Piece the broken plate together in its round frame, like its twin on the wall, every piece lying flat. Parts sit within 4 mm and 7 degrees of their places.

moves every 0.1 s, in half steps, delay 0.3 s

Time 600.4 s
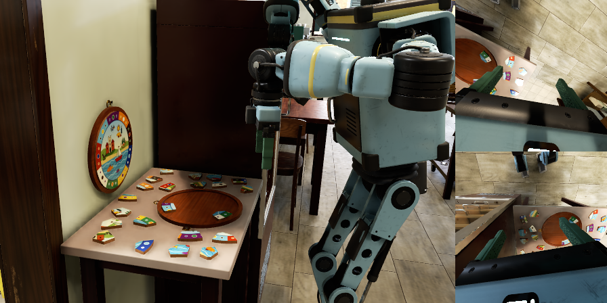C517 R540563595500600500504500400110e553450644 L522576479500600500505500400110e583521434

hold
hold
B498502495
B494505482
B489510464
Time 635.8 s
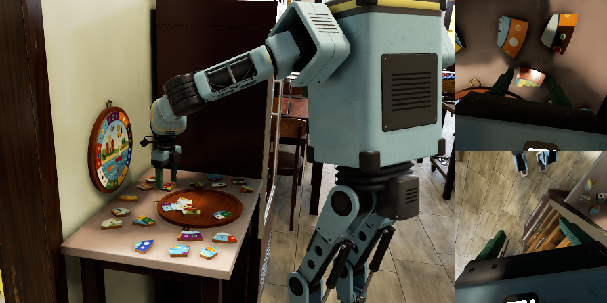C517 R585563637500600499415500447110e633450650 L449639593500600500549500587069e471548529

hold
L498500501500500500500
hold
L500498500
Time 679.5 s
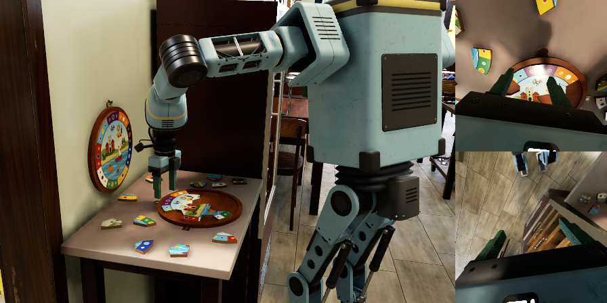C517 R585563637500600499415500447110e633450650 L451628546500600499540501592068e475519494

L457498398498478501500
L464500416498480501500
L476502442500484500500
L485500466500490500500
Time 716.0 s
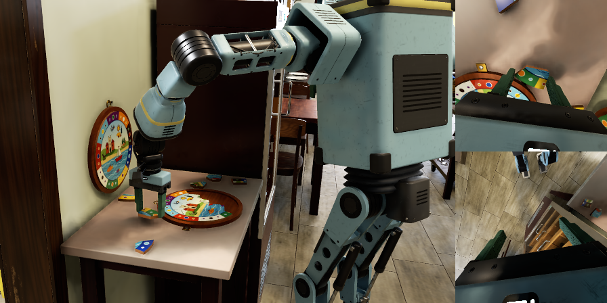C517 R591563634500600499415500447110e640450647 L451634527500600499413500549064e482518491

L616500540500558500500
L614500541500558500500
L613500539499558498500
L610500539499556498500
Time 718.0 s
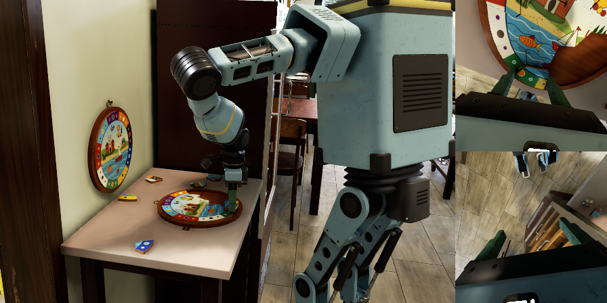C517 R591563634500600499415500447110e640450647 L505636545499600500497500600064e481529494

L497504500
L497504500
hold
L500502500
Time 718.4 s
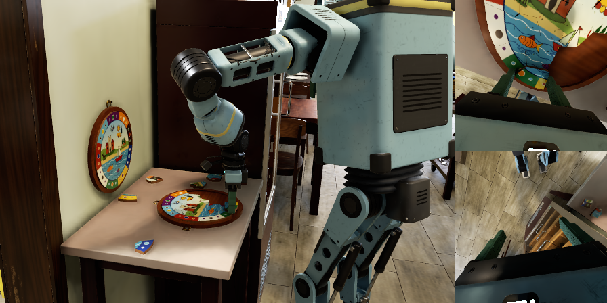C517 R591563634500600499415500447110e640450647 L505637545500600500497500600064e481530495

L500502500
hold
hold
L500500500500500500505
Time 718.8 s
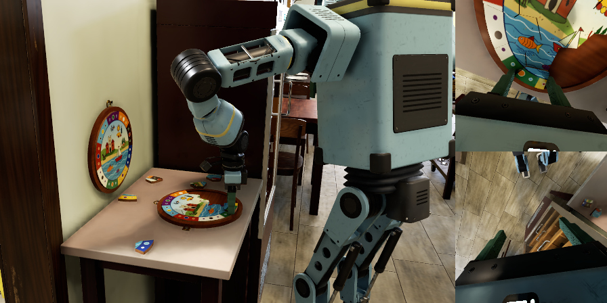C517 R591563634500600499415500447110e640450647 L505638545499600500497500600064e481530495

hold
hold
hold
L500498500
L500488500
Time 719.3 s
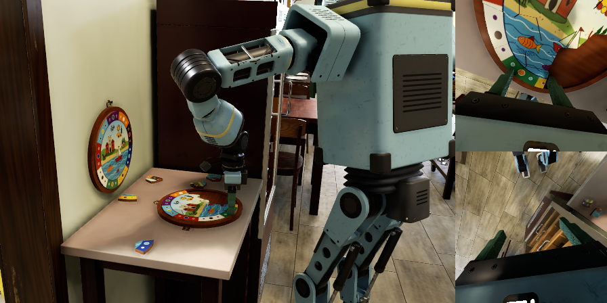C517 R591563634500600499415500447110e640450647 L505638545499600500497500600069e481530495

L499478498500498500479
L489478499499488498500
L476482502500474497500
L453490503502450496500
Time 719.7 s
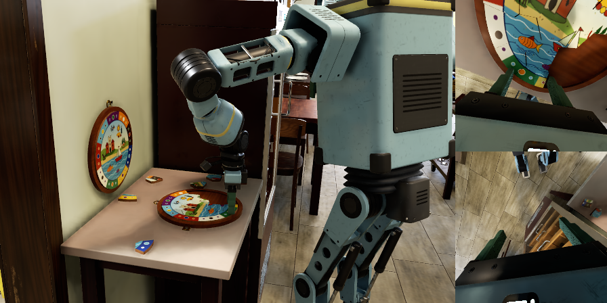C517 R591563634500600499415500447110e640450647 L505636545499600500497500600069e481528494

L432496502502430496500
L419500505502420496500
L414500509503418495500
L414500512503418495500
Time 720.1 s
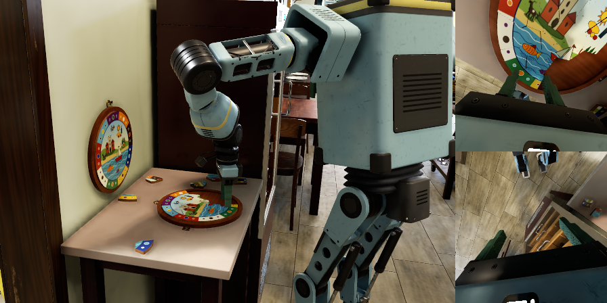C517 R591563634500600499415500447110e640450647 L497633546502600500469500595048e481523493

L414500512505420496500
L415500516506422498500
L413500517506420498500
L413500520507420499500
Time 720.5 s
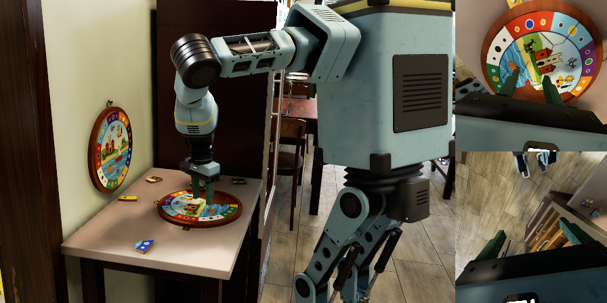C517 R591563634500600499415500447110e640450647 L478633548504600505419500558048e481522493

L413500520506420501500
L414500522504420502500
L412500526504418502500e492522525
L414500527505420503500e490524532
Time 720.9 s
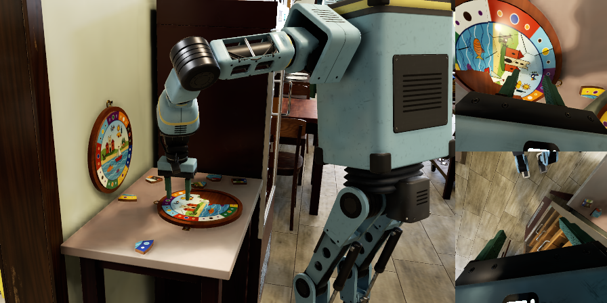C517 R591563634500600499415500447110e640450647 L459633552500599511400500500048e480525495

L413498530505420506500
L416502527504420505500
L418504529504420505500
L431510526502426506500
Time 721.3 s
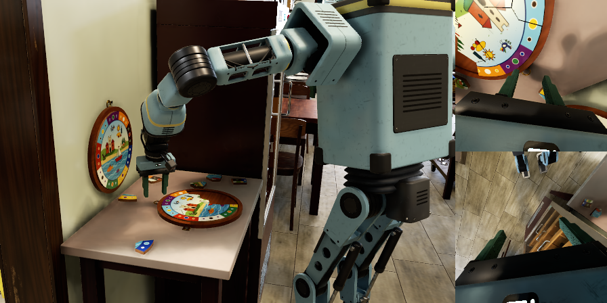C517 R591563634500600500415500447110e640450647 L440633558491599513419500442048e478531502

L447516520501436504500
L469514513501458504500
L484508506500476503500
L493504501
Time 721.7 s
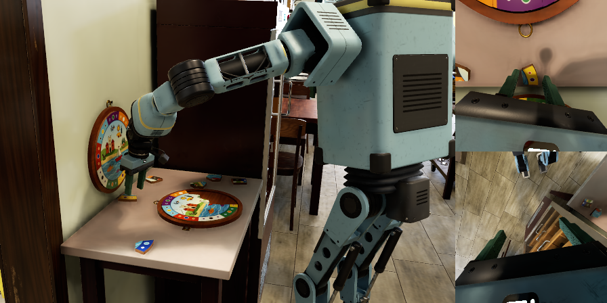C517 R591563634500600499415500447110e639450647 L423634564482598507465500406048e477540513

hold
hold
hold
hold
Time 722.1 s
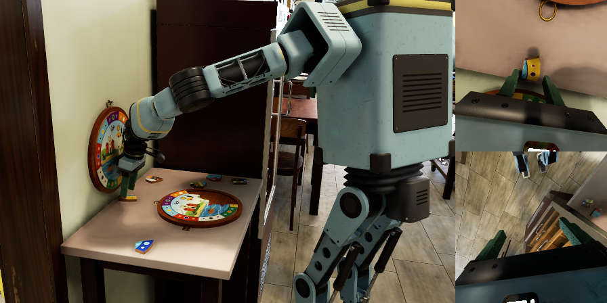C517 R591563634500600500415500447110e639450647 L420636565480598504480500402048e477542516

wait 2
L500514500
L500526500
L501524502
L500514500
L500506500
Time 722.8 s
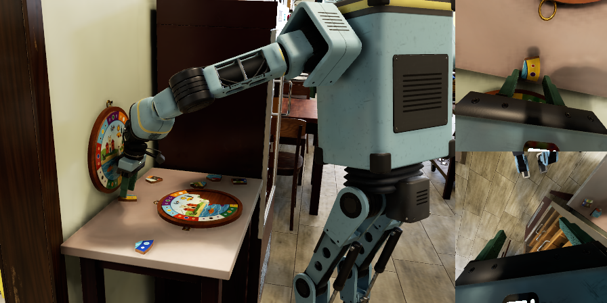C517 R591563634500600499415500447110e640450647 L420638565479598504480500402048e477544517

L500504500500500500487
hold
hold
hold
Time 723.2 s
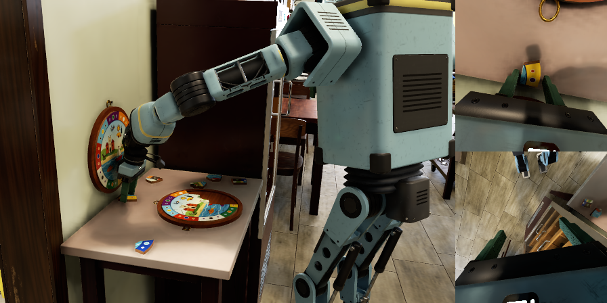C517 R591563634500600499415500447110e639450647 L420641565480598504480500402048e477545518

L500498500
L500488500
L501476502500502500500
L508470506500512500500
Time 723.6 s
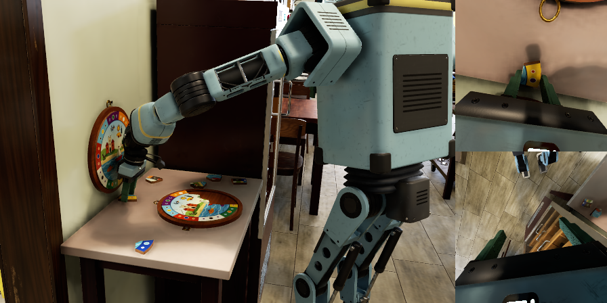C517 R591563634500600499415500447110e640450647 L420641565480598504480499402037e477545518

L516470513500526500500
L532480526500550500500
L545492536500570500500e497484487
L553500539500578500500e498488491
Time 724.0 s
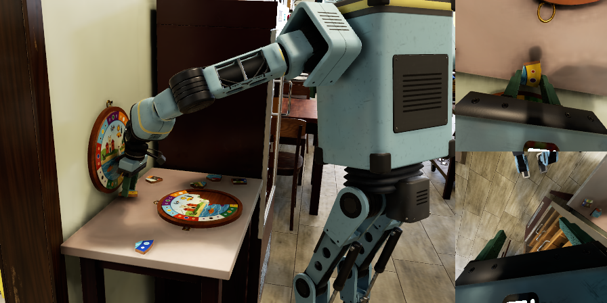C517 R591563634500600499415500447110e639450647 L422635567480598506470499405037e477541515

L556500540501580502500e499492493
L558500535502580499500
L558500530500580500500
L560500526500580500500
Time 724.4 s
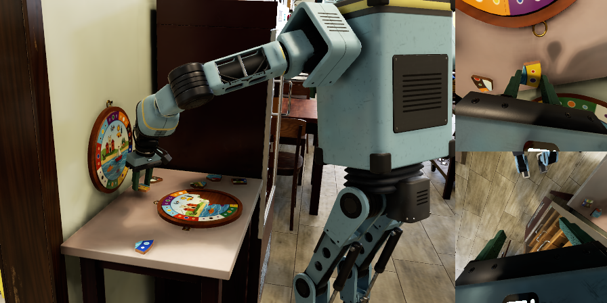C517 R591563634500600499415500447110e640450647 L433634575486598516423499436037e476539512

L559500521500580500500
L559500519500580500500
L560500516500580500500
L559498511500580500500
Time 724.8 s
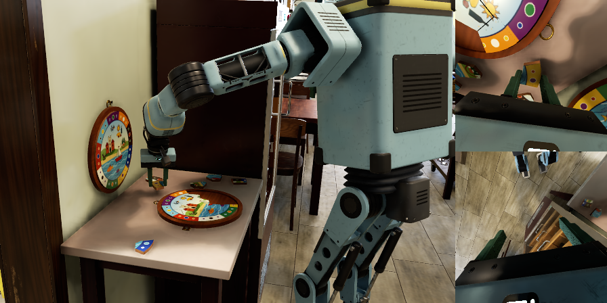C517 R591563634500600499415500447110e640450647 L444634580496598521401499485037e477539512

L556500505500582500500
L558500501500582500500
L558500499500580500500
L557500494500580500500e498498510
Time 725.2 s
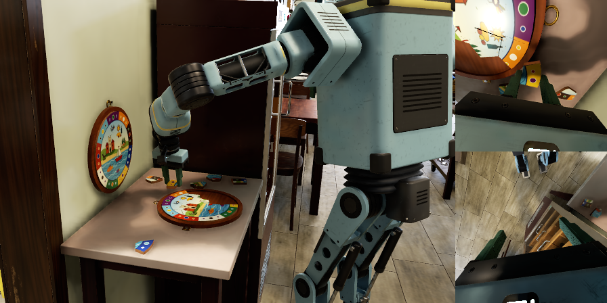C517 R591563634500600499415500447110e640450647 L459634583510598518414499552037e477540512

L556500490500580500500
L554500487500580500500
L554502481499582498500
L552500478500580500500
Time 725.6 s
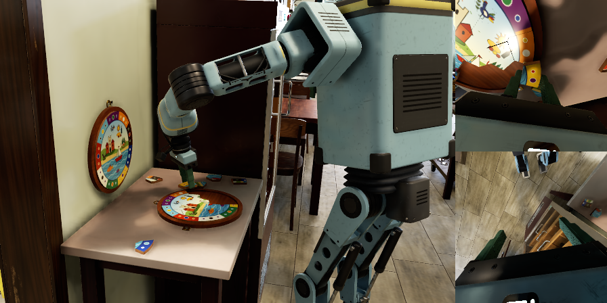C517 R591562634500600500415500447110e639450647 L470634582518598510453499588037e477540513

L552498475500578500500
L552500472500578500500
L551500471500580500500
L549500465500580500500
